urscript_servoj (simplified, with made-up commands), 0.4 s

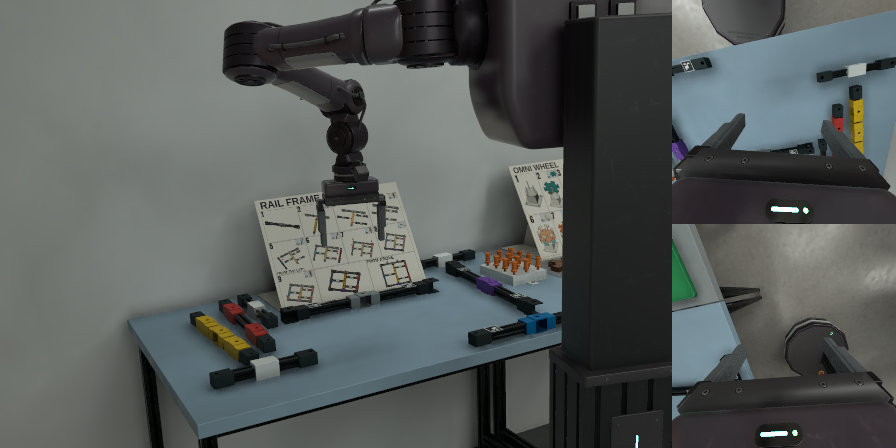R joints 75 83 -119 111 -49 -16 13, 295 -390 152, 0 0 -100, -99 -17 0, 110. L joints 86 60 -106 106 -71 -8 135, 421 282 247, 0 0 -100, 0 100 0, 110. Torso joints 901. Base. Camera -1065 560 602, 96 -16 -21, -17 -98 -6
right: servoj([1.3059, 1.4475, -2.0695, 1.9397, -0.8530, -0.2804, 0.2263])
right: rq_move(0)
left: servoj([1.4923, 1.0534, -1.8575, 1.8519, -1.2381, -0.1333, 2.3519])
left: rq_move(0)
set_torso([0.901])
set_base([0.000, 0.000, 0.0000])

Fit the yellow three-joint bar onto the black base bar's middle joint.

right: servoj([1.3054, 1.4481, -2.0693, 1.9404, -0.8523, -0.2815, 0.2255])
left: servoj([1.4924, 1.0550, -1.8574, 1.8541, -1.2384, -0.1336, 2.3528])
set_base([0.070, 0.023, 0.0042])
